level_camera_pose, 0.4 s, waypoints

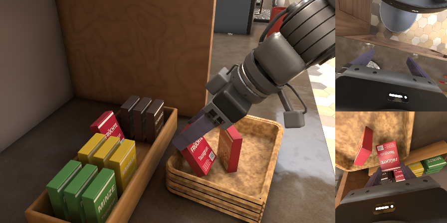R 41 300 420, -55 79 28, -46 0 -89, 61. L 624 170 -24, 0 100 0, 95 0 -31, 110. Camera 398, 0 52 85, 100 0 0
R510575355445579528454500411061 L656543244500600500595500469110

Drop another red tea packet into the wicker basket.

R510579355445579528455500411074
